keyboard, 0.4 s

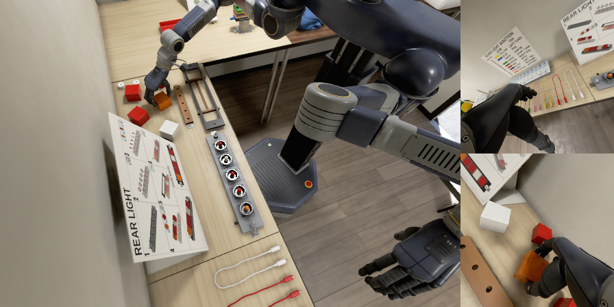R -265 752 686, 0 100 0, -74 0 -68, 57, tips 15 11 125, 23 84 126, 6 82 125, -10 40 66, -22 39 60. L 331 492 49, 0 100 0, 79 0 61, 96, tips 15 12 123, 21 -106 124, 4 -106 125, -13 -107 122, -28 -104 102. Base. Camera 792, 4 87 49, 100 -4 0

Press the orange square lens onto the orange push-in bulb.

R> r2 s1 x1 thumb 0 -3 0 index 0 -3 0 middle 0 3 0
